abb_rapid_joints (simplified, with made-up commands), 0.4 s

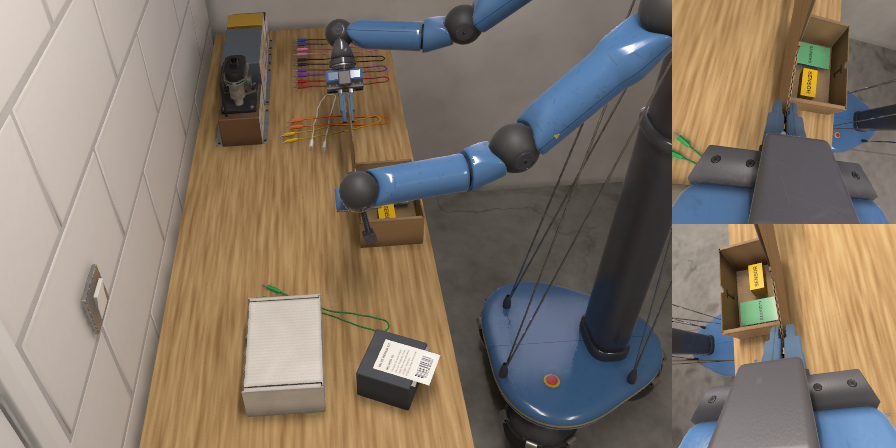R joints 10 42 49 43 -100 -96, 653 -165 1053, -4 69 -72, 100 2 -3, 8. L joints 12 42 49 43 -100 -96, 652 178 1052, -2 -69 -72, -100 0 3, 7. Torso joints 823. Base. Camera 707 1367 2056, 0 -75 -67, -100 5 -5
T_ROB_R: MoveAbsJ [10.1,42.4,48.8,43.2,-99.9,-96.0], v10, fine, tool0;
T_ROB_R: g_MoveTo 7.7;
T_ROB_L: MoveAbsJ [11.5,42.0,49.4,43.4,-100.4,-96.0], v10, fine, tool0;
T_ROB_L: g_MoveTo 7.1;
Set_torso [823.2];
Set_base [0.0,0.0,0.0];

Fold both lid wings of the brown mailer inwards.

T_ROB_R: MoveAbsJ [10.0,42.2,49.3,43.3,-100.1,-95.7], v10, fine, tool0;
T_ROB_R: g_MoveTo 4.7;
T_ROB_L: MoveAbsJ [11.5,41.8,49.9,43.4,-100.6,-95.7], v10, fine, tool0;
T_ROB_L: g_MoveTo 4.1;
